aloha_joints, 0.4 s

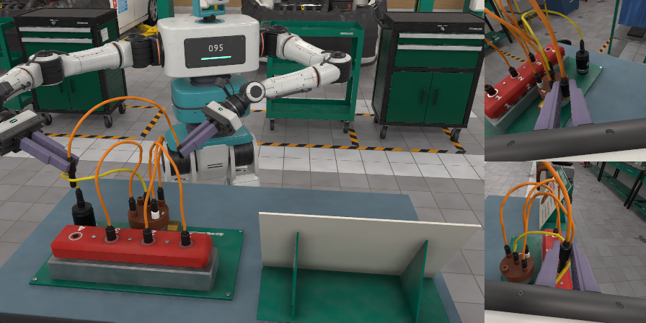R joints 92 64 -94 42 -23 78 -86, 606 -451 304, 52 75 -42, 82 -57 0, 19. L joints 85 22 -95 105 -117 24 24, 463 -174 231, 25 -84 -47, -96 -29 0, 15. Torso joints 388. Base. Camera 1558 -322 759, -85 25 -46, 28 96 -1
[1.484, 0.382, -1.661, 1.825, -2.046, 0.426, 0.421, 0.11, 1.603, 1.121, -1.640, 0.733, -0.395, 1.368, -1.494, 0.15, 0.388, 0.000, 0.000, 0.000]

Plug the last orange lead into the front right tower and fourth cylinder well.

[1.221, 0.107, -1.507, 1.567, -2.478, 0.484, 0.607, 0.00, 1.374, 1.168, -1.579, 0.772, -0.246, 1.179, -1.627, 0.00, 0.387, 0.000, 0.000, 0.000]
